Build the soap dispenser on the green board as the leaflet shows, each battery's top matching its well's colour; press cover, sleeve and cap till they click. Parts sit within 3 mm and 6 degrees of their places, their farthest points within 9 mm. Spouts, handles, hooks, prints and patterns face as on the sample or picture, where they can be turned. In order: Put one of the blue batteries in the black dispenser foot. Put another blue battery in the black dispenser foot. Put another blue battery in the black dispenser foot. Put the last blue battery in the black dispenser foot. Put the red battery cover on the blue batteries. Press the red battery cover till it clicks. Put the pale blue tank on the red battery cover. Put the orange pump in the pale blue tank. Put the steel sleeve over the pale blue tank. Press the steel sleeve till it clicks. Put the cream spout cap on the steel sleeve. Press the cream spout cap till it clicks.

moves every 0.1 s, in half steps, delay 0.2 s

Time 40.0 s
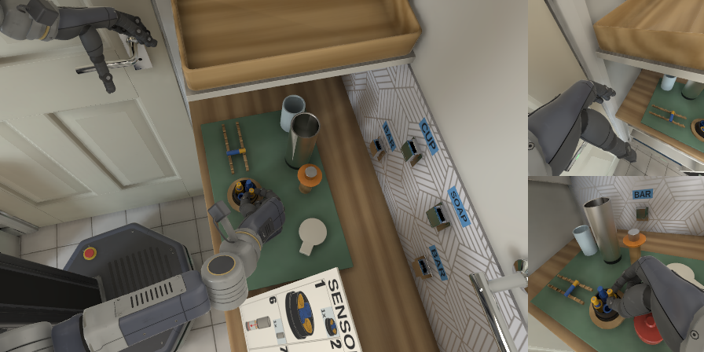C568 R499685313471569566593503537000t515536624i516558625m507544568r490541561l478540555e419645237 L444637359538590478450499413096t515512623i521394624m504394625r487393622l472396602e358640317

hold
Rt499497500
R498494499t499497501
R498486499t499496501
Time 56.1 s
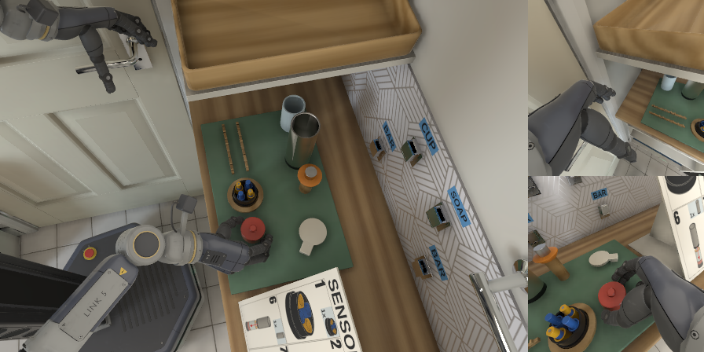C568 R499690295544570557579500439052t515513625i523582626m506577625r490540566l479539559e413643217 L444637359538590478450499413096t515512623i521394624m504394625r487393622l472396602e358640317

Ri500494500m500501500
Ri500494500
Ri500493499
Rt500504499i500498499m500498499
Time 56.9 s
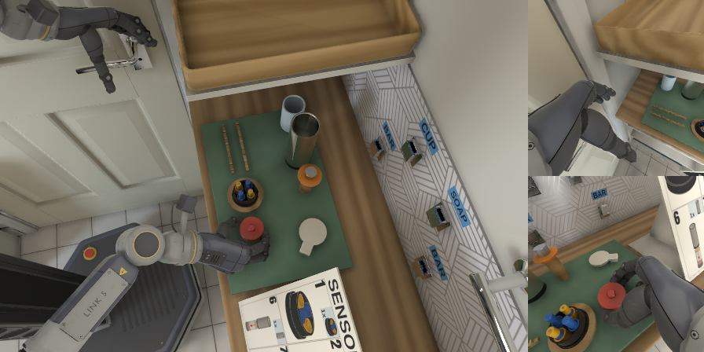C568 R499690295544570557579500439047t515513624i524574625m506575625r490540566l479539559e413643217 L444637359538590478450499413096t515512623i521394624m504394625r487393622l472396602e358640317

R498490499r500500497l501501498
R499476502r500500497l500500498
R500460506r500500497l500500498
R499440521498500499500r500500497l500500498
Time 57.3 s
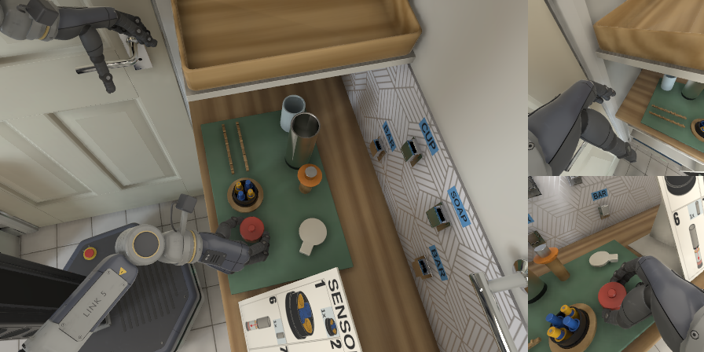C568 R499690295544570557579500439045t515514624i524574625m506575625r490540562l479539556e413643217 L444637359538590478450499413096t515512623i521394624m504394625r487393622l472396602e358640317

R496426539
R488436560r500501498l500501498
R482458570
R481486566
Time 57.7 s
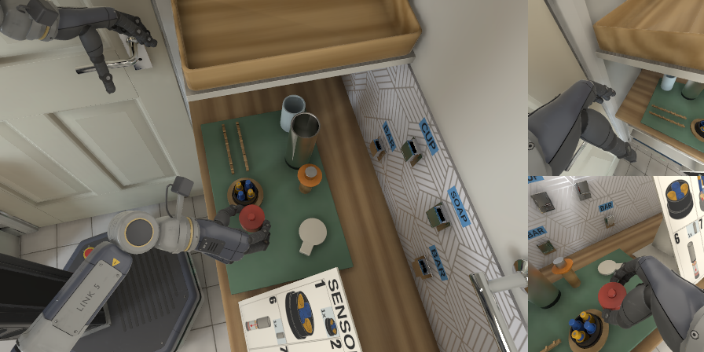C568 R498677299544570556579499439045t515514624i524573625m506574625r491540559l479540553e414644220 L444637359538590478450499413096t515512623i521394624m504394625r487393622l472396602e358640317

R483508551502500501500r499501499l500501499
R488512532
R493508512
Rr500501499
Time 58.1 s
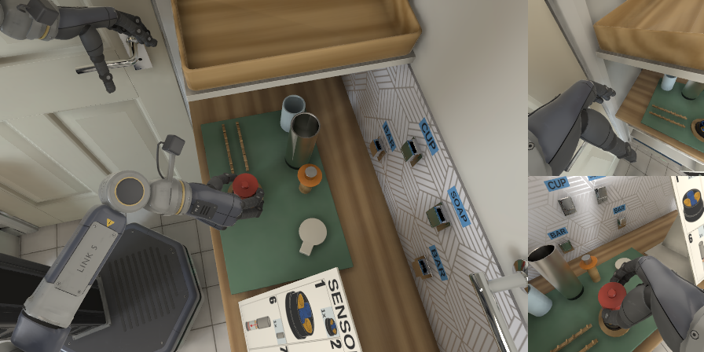C568 R495673313544570556579500439045t515514624i524573625m506574625r490541557l479541552e417645231 L444637359538590478450499413096t515512623i521394624m504394625r487393622l472396602e358640317

hold
hold
R501506498497500503500
R501512498496500505500
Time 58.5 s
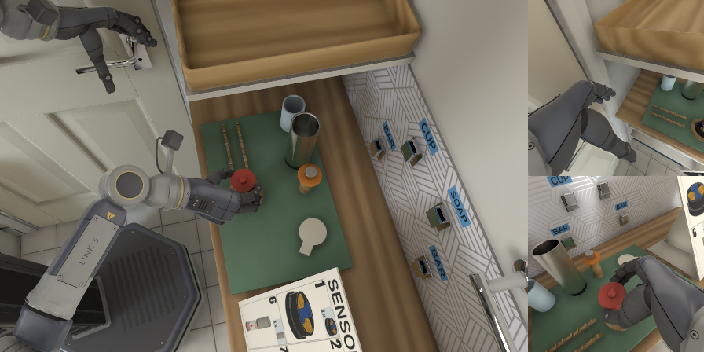C568 R494674315544570556579500439045t515514624i524573625m506574625r490542556l478541551e417645232 L444637359538590478450499413096t515512623i521394624m504394625r487393622l472396602e358640317

R501518496496500505500
R501526496
R499526497
R498522499
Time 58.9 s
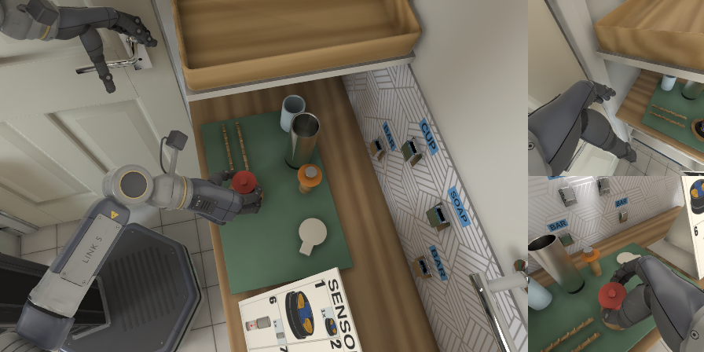C568 R495676315542572555579500439045t515514624i524573625m506574625r490542556l478541551e418645233 L444637359538590478450499413096t515512623i521394624m504394625r487393622l472396602e358640317

R498514499
R498508499
hold
hold
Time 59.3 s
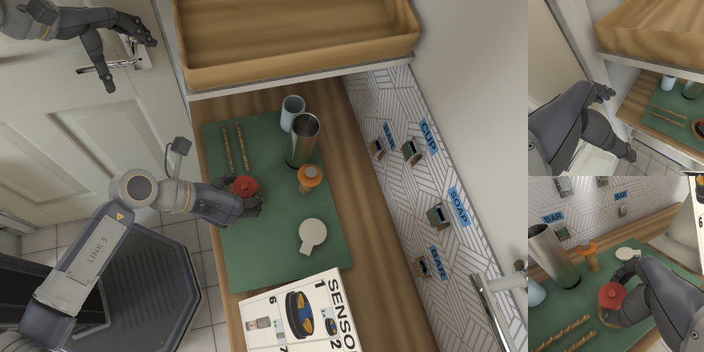C568 R495682315541573554579501439045t515514624i524573625m506574625r490542556l478541551e418645234 L444637359538590478450499413096t515512623i521394624m504394625r487393622l472396602e358640317

hold
hold
hold
hold
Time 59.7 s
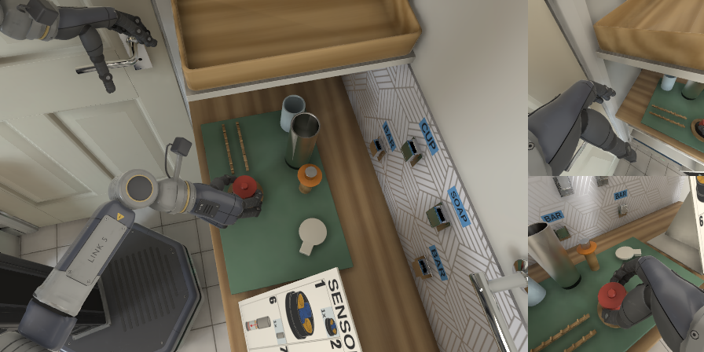C568 R495683315542573555579501439045t515514624i524573625m506574625r490542556l478541551e418645234 L444637359538590478450499413096t515512623i521394624m504394625r487393622l472396602e358640317

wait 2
Rt500508500i500496500m500496499
Rt500501500i500499500m500499500
Rt500499500i500501500m500501500
Rt500498500i500503500m500503500
Rt500497500i500504500m500504500
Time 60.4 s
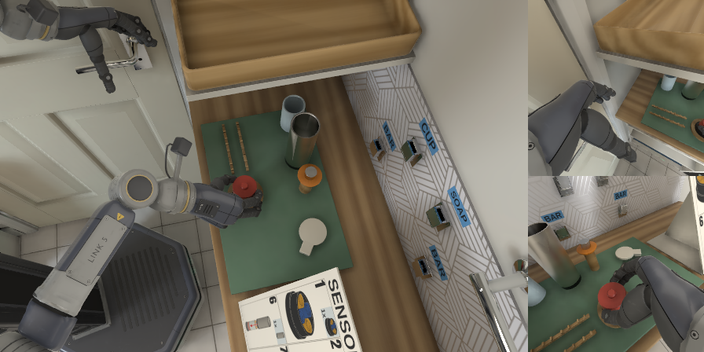C568 R495683315542573554579501439047t515513624i524574626m506575625r490542556l478541551e418645234 L444637359538590478450499413096t515512623i521394624m504394625r487393622l472396602e358640317

Rt500494500i500508500m500508500r500499501l500499501
Rt500492500i500512500m500511500r500497503l500499504
Rt500496500r500499506l500499503
Rr500500505l501499506
Rr500499503
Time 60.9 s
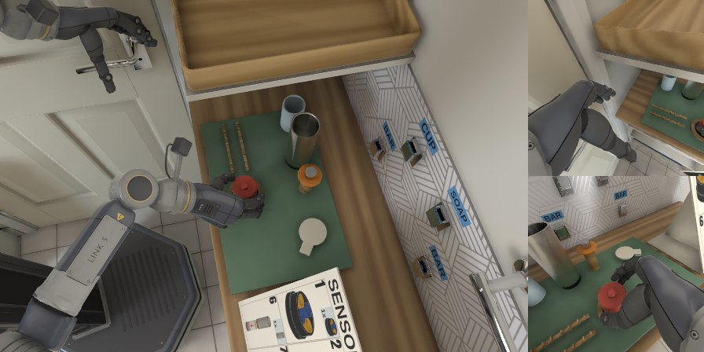C568 R495683315541573554579501439062t515507625i524583626m507583625r490541558l478541553e418645234 L444637359538590478450499413096t515512623i521394624m504394625r487393622l472396602e358640317

R497498497r500500502l501499504
R495492496r500500502l500500502
R494482493496496500500r500500502l500500501
R493468491490486498500r500500502
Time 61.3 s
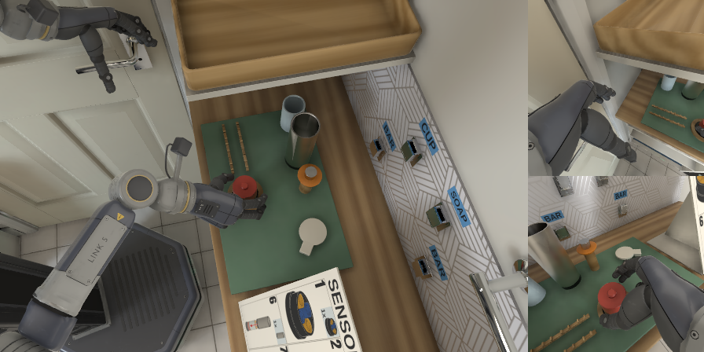C568 R495683315542573554579501439068t515505624i524588626m507588625r490540563l479539558e418645233 L444637359538590478450499413096t515512623i521394624m504394625r487393622l472396602e358640317

R493464491480472497500
R498468499468456494500
R503476503458444493500
R504480506456440492500r500500501
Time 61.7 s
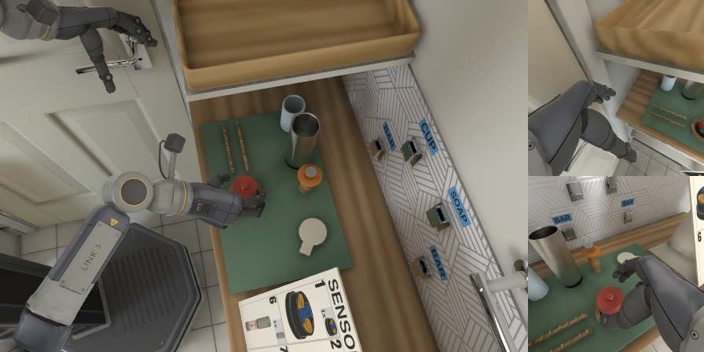C568 R494678314538576553584497445068t515505624i524588626m507588625r490540565l479539559e417645230 L444637359538590478450499413096t515512623i521394624m504394625r487393622l472396602e358640317

R504480506456438492500
R503480508456438492500
R503482508457440490500
R504484506457442490500
